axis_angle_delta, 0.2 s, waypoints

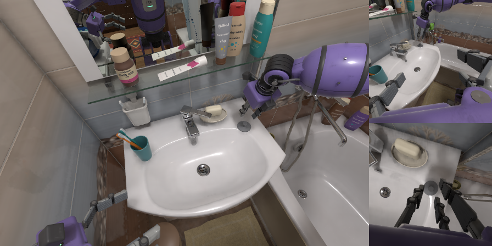R 657 -224 1004, 30 3 -95, 5 -100 -1, 34. L 359 213 1147, 34 -84 -42, -85 -46 25, 128. Camera 239 112 1541, 64 -11 -76, -27 -96 -10

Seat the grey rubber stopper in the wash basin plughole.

right position: 0.0 -0.4 -0.1; rotation: -0.54 0.62 -0.57 1.3
left position: 0.0 0.0 0.0
